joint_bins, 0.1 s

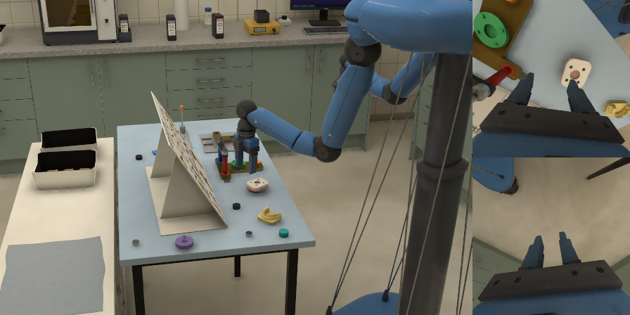R joints 10 30 76 0 -106 60, 600 -308 106, 0 0 -100, 94 34 0, 33. L joints 24 9 103 0 -112 66, 443 382 81, -1 0 -100, -100 -1 1, 67. Torso joints 789. Base. Camera -1139 1648 1065, 72 -55 -42, -61 -79 0

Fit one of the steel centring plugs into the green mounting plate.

128 128 128 128 128 128 89 128 128 128 128 128 128 182 128 109 139 131
